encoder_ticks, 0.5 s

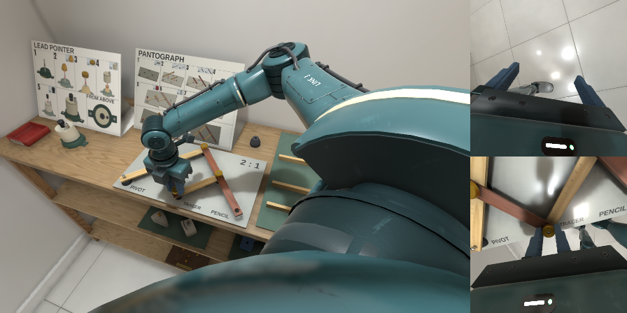R joints 81 45 -108 95 81 -67 123, 458 -228 898, 0 0 -100, -94 -34 0, 24. L joints 28 6 -118 31 65 -59 138, 200 254 547, -31 47 -82, 92 -6 -38, 110. Torso joints 497. Base. Head -48 46. Camera 82 -60 1425, 46 -52 -72, -75 -66 0
2967,2559,821,3128,2967,1288,3450,24,2372,2121,701,2401,2791,1376,3622,110,497,0,0,2048,1497,2576

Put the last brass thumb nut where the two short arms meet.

2966,2559,822,3128,2967,1288,3453,34,2372,2121,701,2401,2791,1376,3622,110,497,0,0,2048,1497,2576
